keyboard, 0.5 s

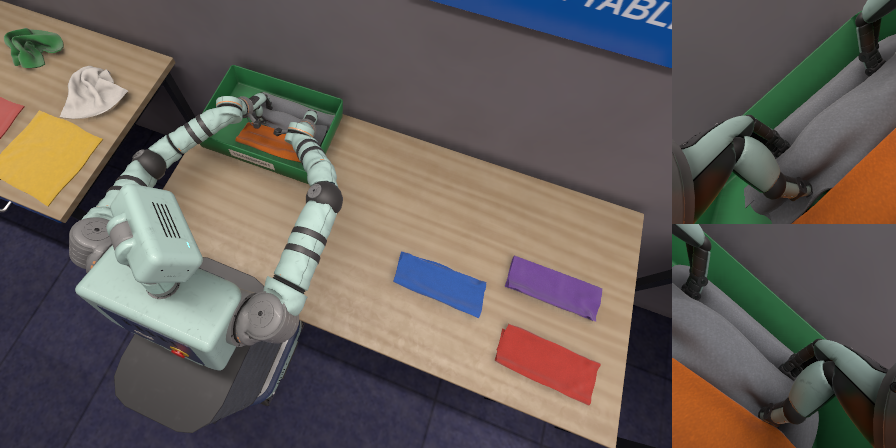R -92 1093 755, -5 97 24, 38 -21 90, 32, tips 10 4 104, 17 50 106, 4 49 107. L -240 1093 817, 21 97 14, -38 21 -90, 31, tips 14 -4 104, 17 -48 106, 4 -49 106. Base. Camera 1122, 0 94 34, 100 0 0

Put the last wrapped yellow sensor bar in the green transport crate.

R> x15 L> x15
